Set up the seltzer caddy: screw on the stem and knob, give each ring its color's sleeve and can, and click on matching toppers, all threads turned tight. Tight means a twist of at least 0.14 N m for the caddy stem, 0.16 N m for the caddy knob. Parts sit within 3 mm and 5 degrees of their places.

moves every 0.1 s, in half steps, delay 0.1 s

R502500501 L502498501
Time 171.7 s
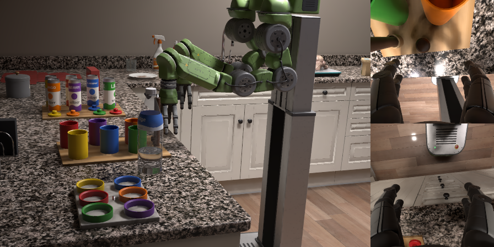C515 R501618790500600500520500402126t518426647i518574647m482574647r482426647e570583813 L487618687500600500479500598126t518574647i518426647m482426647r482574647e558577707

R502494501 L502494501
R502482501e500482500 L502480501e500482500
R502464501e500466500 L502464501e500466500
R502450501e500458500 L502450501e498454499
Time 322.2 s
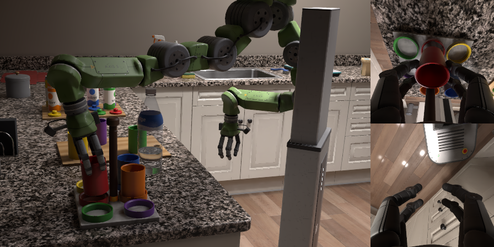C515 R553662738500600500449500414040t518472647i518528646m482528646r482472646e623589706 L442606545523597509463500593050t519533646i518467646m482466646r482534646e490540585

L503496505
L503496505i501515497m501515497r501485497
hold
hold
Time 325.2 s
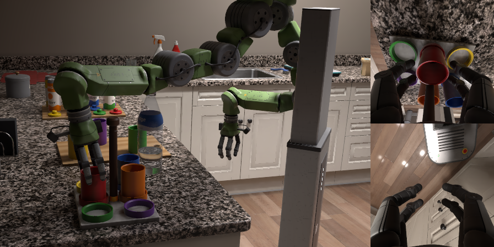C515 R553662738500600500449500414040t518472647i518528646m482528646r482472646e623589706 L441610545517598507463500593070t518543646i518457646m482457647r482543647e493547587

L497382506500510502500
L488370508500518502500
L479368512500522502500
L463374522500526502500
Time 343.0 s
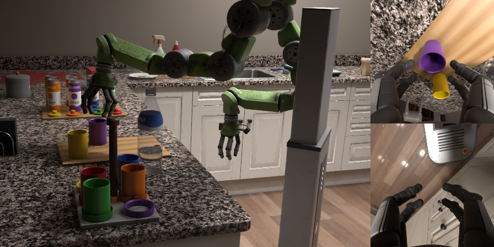C515 R553662738500600500449500414040t518472647i518528646m482528646r482472646e623588706 L422605678488597478588500453069t519543646i518458646m482457647r482543647e498553657

L502548500
L502534500
L502516498
hold
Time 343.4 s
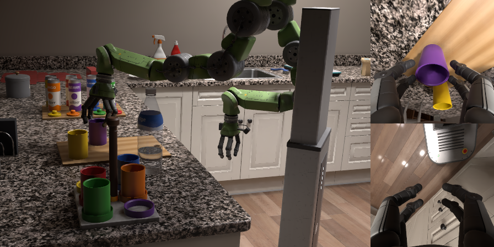C515 R553662738500600500449500414040t518472647i518528646m482528646r482472646e623588706 L422615678488597478588500453069t519543646i518458646m482457647r482543647e498557657

hold
hold
L502498500t499494500i500506500m500506500r500494500
Lt499488500i500512500m500511500r500489500
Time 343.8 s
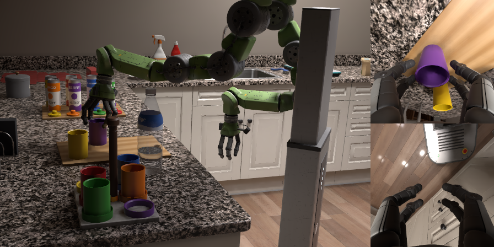C515 R553662738500600500449500414040t518472647i518528646m482528646r482472646e623588706 L422615678488597478588500453069t519543646i518458646m482458647r482543647e498557657

Lt500488500i500512500m500512500r500488500
Lt500499500i500502500m500502500r500498500
Lt500497499i500506499m500507498r500493498
Lt500493498i500513498m500514497r500486497
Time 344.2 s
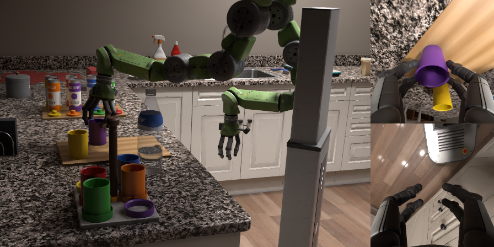C515 R553662738500600500449500414040t518472647i518528646m482528646r482472646e623588706 L422615678488597478588500453054t518535647i518465646m482464647r482536647e498557657

Lt500490498i500516497m500517497r500483497
Lr500484497
Li500514497m500515497
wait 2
L502468498
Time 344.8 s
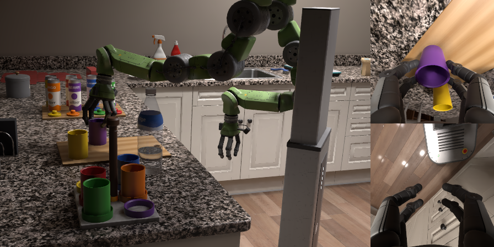C515 R553662738500600500449500414040t518472647i518528646m482528646r482472646e623588706 L422615678488597478588500453051t519534646i518467646m482466646r482535646e498557657

L502434498
L499398494500498500500
L498378487
L492366478500494500500
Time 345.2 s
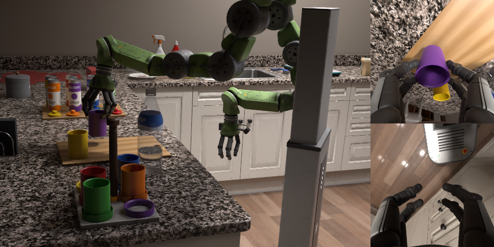C515 R553662738500600500449500414040t518472647i518528646m482528646r482472646e623588706 L421603678488597478588500453051t519534646i518467646m482466646r482535646e498552657

L486366465500492500500
L478378441498488500500
L474392420498484500500
L472412399498486500500e470446462
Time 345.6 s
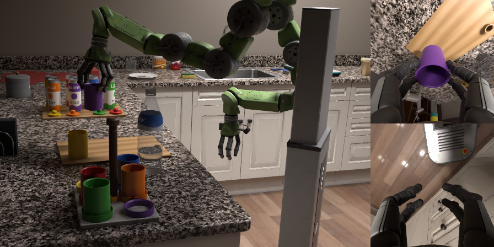C515 R553662738500600500449500414040t518472647i518528646m482528646r482472646e623588706 L418577671489597478591501458051t519534646i518467646m482466646r482535646e494537655

L472428387500490500500
L478440378500490500500
L483448375498490500500
L489454372498490502500
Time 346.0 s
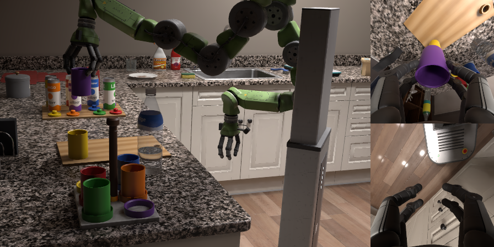C515 R553662738500600500449500414040t518472647i518528646m482528646r482472646e623588706 L412561648491597477594500466051t519534646i518467646m482466646r482535646e489526645

L494458371498488502500
L500462372498488502500e488484443
L504464371498490500500e489486441
L508468369498490500500e491488439
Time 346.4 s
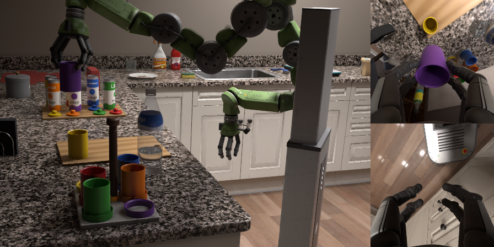C515 R553662738500600500449500414040t518472647i518528646m482528646r482472646e623588706 L410552620493597475596500474051t519534646i518467646m482466646r482535646e486521633

L512468368498488502500e493488438
L518474369498488502500e496492436
L524478370498490500500e498492436
L528482371500490500500e498494435
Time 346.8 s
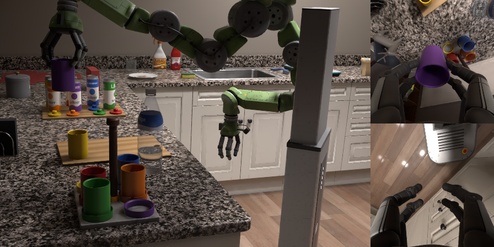C515 R553662738500600500449500414040t518472647i518528646m482528646r482472646e623588706 L412547592495596474598500481051t519534646i518467646m482466646r482535646e485519620

L531484369500490500500e500496433
L536490370498490500500e506496434
L544494374498490502500e514496435
L555500380500490502500e524502437
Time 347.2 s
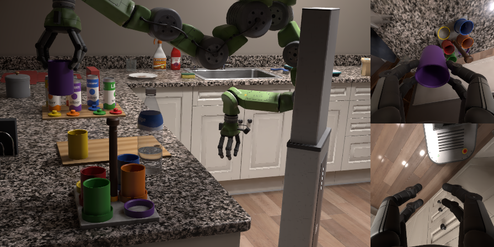C515 R553662738500600500449500414040t518472647i518528646m482528646r482472646e623589706 L418544564498597474599499489051t519534646i518467646m482466646r482535646e485517605

L568504385500490500500e529512440
Re500502502 L586508398500490500500e538524448
L601514415500490500500e556526462
L615522438500492500500e571532481
